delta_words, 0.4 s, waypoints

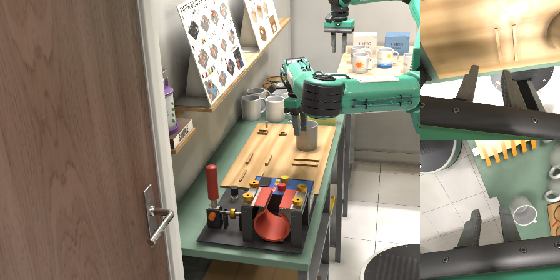R 484 564 2160, 0 100 1, -89 0 46, 28. L 255 699 1669, 6 100 -5, 62 1 78, 34. Base. Camera 849, -3 39 92, 100 7 0

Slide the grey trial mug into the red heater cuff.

R away 1 L right 25 away 162 tipnear 5 cw 27 tipright 4 B500500500
